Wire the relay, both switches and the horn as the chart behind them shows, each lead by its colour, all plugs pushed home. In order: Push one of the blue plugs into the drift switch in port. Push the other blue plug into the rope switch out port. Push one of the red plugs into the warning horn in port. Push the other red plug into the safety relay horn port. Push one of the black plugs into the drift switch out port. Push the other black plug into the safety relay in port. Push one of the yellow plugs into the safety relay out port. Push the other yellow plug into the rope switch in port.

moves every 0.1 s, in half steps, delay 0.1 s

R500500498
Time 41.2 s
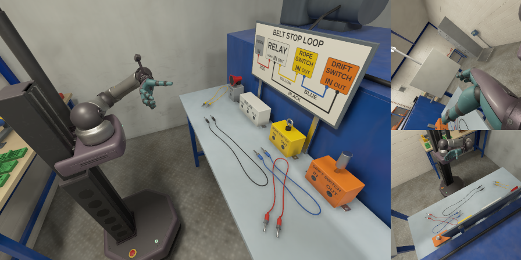C538 R456572410586500448449511415096t515488623i521606624m504606625r487607622l472604602e351611482

Rm500498500
Ri498500500m500481499r500489501l500498501
Ri496500500m500456485r500458494l502476507
Ri495500500m502444462r502436467l506446496
Ri496500500m502457456r503447447l507438468
Rm502480467r502475452l504460454
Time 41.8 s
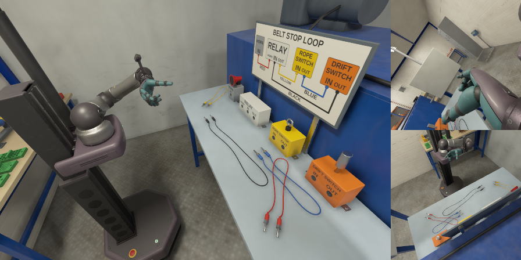C538 R456572410586500448449511415077t515488623i517605624m505554601r488552605l476565606e351611482

hold
Rm500498493l501500485
Rm500500495r500500498l501500497
Rl501500498e492490502
Rr500500499e486476504
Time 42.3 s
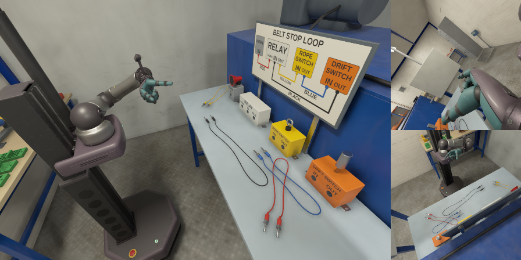C538 R456572410586500448449511415072t515488623i515605624m506543575r490540567l479539563e351611482

Rl500500498
R498498496l500500498
hold
hold
hold
B501498501
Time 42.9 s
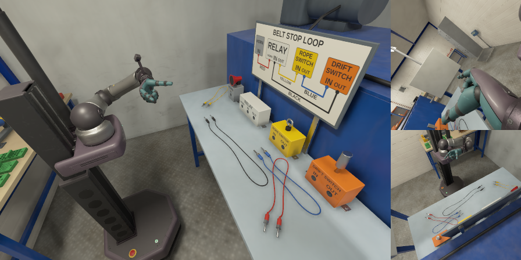C538 R456572410586500448449511415072t515488623i515605624m506543574r490540566l478539560e349608482

B506491504
B515481509
B524470514
B531460519
B536453522
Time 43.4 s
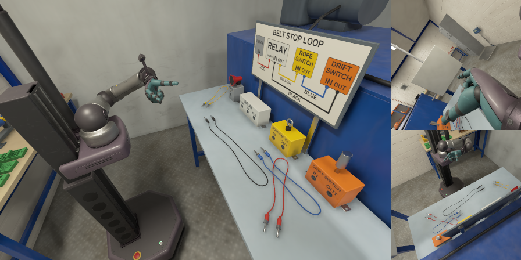C538 R464572408587499451451511413072t515488623i515605624m506543574r490540566l478539560e355608478

B539449524
B541447525
B541448525
B539450524
B534456522
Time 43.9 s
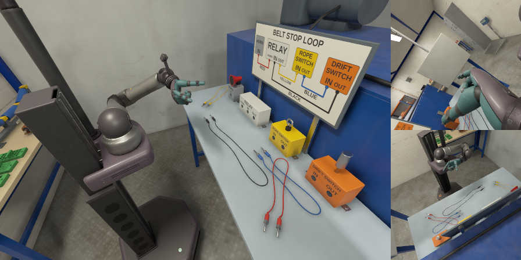C538 R493572401591500458459511410072t515488623i515605624m506543574r490540566l478539560e377608463

B528463518
B521472514
B514482508
hold
hold
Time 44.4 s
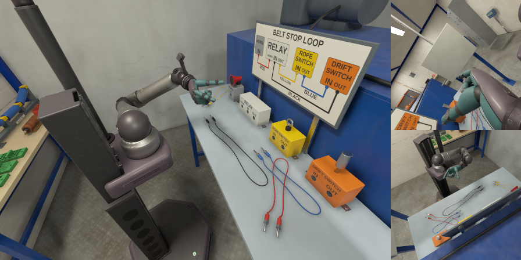C538 R510572399593500463463511408072t515488623i515605624m506543574r490540566l478539560e392608453

hold
hold
hold
hold
hold
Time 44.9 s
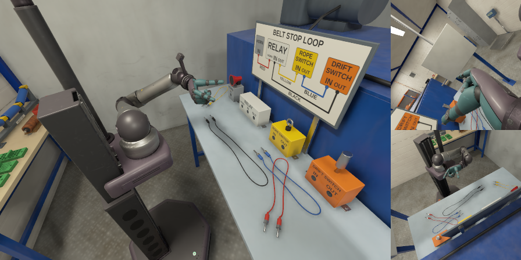C538 R509572400593500463463511408072t515488623i515605624m506543574r490540566l478539560e392608453

hold
R505504497497502514500t500506502i500488502
R509510496496504530500t500512501i500483499
R515516495493506549500i500485497
R522522494492508564500t500511499i500488488
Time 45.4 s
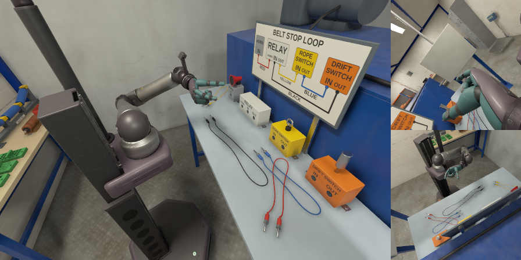C538 R510573399592507462461506408056t515496625i515591625m506543574r490540566l478539560e393606454

R524526492491508571500t500509495i501488484
R528528493492508576500t500511489i501489487
R528528491491506578500t501512484i501490493
R530528491495504578500t501510486i501491498
R532530492500502577500t501511492i501495500
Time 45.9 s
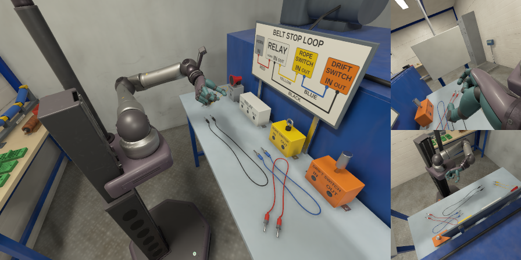C538 R514580398576548455460480411030t516513612i517574608m506543574r490540566l478539560e399584459

R532532492506498576500t501510497i501495500
R532534490510496577500i500499500
R533532488514496578500t500504498i501494497m500500499r500500499l501500498
R535534488516494576500t500499500i500498500m500500501r501500500l501500499
R535536486520492575500t500502500
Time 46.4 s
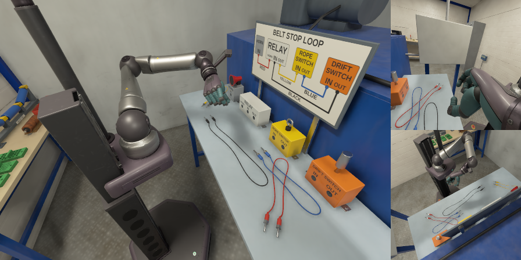C538 R520588397540582459476466409015t517525606i518566606m506543574r490540566l479539559e414561459

R535538486525488572500m500500501r500500501
R536540484532484569500i500499500
R536542484536482568500t501509497i502490496m500500497r499501498l500500499
R536542484538480566500t500501500i499500500m500500499r500501500l500500501
R536544484543478561500i499502501
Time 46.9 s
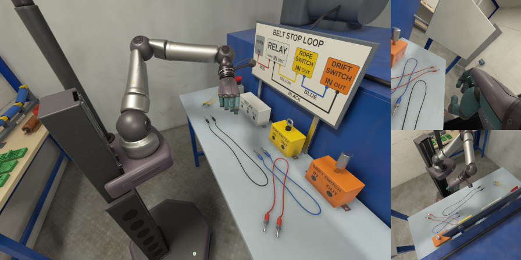C538 R525597395497597478500478402008t518530605i519562606m506543573r490540565l479539559e436541452

R536546484546474556500m500500502r500500501l500500501
R536550482552470549500
R536550482557468545500
R536552482560466540500
R536552482560466536500
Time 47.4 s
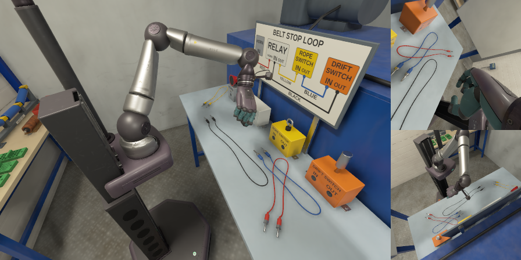C538 R531607394461592506520515403012t517528606i517566608m506543574r490541566l479539560e458529438

R536554482562462526500
R536556484564460516500
R536556484566458508500
R533558486566458504500
R533556486562456493500
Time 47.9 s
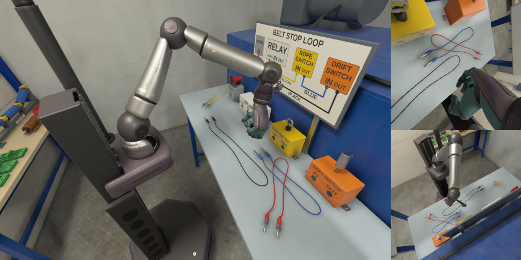C538 R538618392442576530538558428012t517528606i517566608m506543575r490541566l479539560e476526421

R533556486560454483500
R533556488558454472500
R531556488555454468500e542502418
R531556488549456458500e535502423
R530556489542456451500
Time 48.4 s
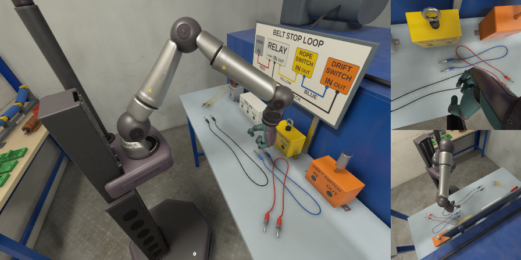C538 R545629390439569540563572472012t517528606i517566608m506543575r490541566l479539560e487525404

R529554489535458444500
R527554489530460440500
R527554489522462437500
R524554490515464434500
R522554492507468430500
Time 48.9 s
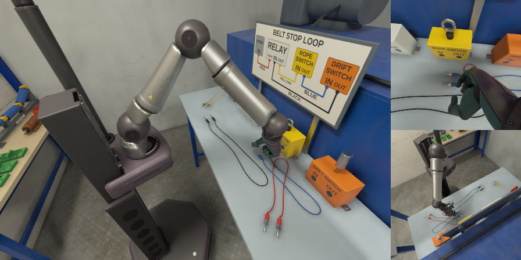C538 R552640388456580542589544509012t517528606i517566608m506543575r490541566l479539560e493525387

R520550492501472429500e511510410
R516544493497478438500e511514421
R511536494497482451500
R507524495498488469500
hold
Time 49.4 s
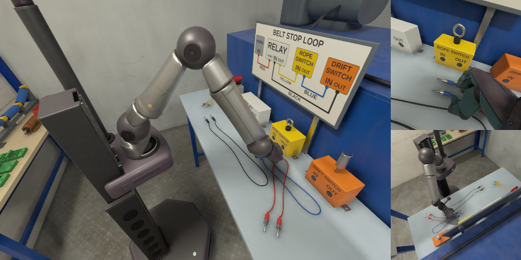C538 R557650387486592538596504526012t517528606i517566608m506543575r490541566l479539560e495527371

hold
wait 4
R496498501
R494498501
hold
R496498501
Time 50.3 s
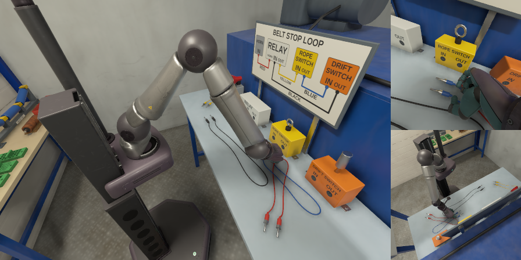C538 R558651386489592537596500528012t517528606i517566608m506543575r490541566l479539560e496528368

hold
hold
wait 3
R491510515501494492500
R484522530505490485500
R483532534505488485500
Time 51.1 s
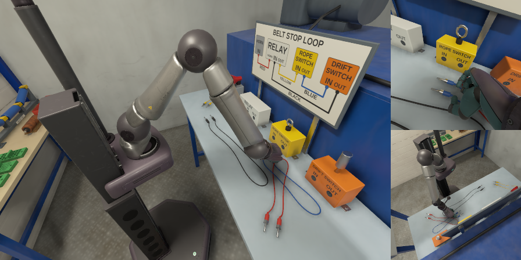C538 R557652388490592537596498529012t517528606i517566608m506543575r490541566l479539560e496528368

R487534526504492489500
R493534513501496492500
R495534505501498496500
R492526500
R490516498
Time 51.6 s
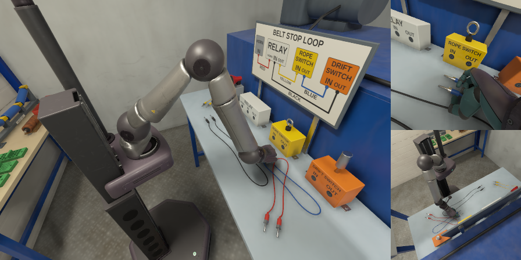C538 R555659392494592539594491534012t517528606i517566608m506543575r490541566l479539560e499533365

R490512498496500509500
R492512499495500517500
R496510499
R496506497496500509500
hold
